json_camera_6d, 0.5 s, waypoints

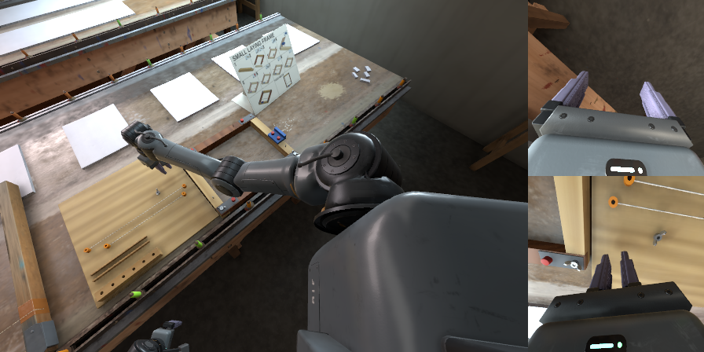R -412 -32 827, 1 49 87, -50 76 -43, 20. L -316 568 678, 0 50 87, -12 86 -49, 94. Base. Head -83 60. Camera 1564, 0 -50 -87
{"right": {"position": [-0.412, -0.032, 0.827], "rotation": [0.868, 0.430, -0.249, -0.497, 0.756, -0.426], "gripper": 0.020}, "left": {"position": [-0.316, 0.568, 0.678], "rotation": [0.993, 0.104, -0.060, -0.120, 0.862, -0.493], "gripper": 0.094}, "base": [0.000, 0.000, 0.000], "head": [-1.451, 1.052]}

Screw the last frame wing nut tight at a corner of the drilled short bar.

{"right": {"position": [-0.427, -0.007, 0.813], "rotation": [0.937, -0.302, 0.176, 0.350, 0.814, -0.463], "gripper": 0.020}, "left": {"position": [-0.316, 0.568, 0.678], "rotation": [0.993, 0.104, -0.059, -0.120, 0.862, -0.493], "gripper": 0.094}, "base": [0.000, 0.000, 0.000], "head": [-1.451, 1.052]}
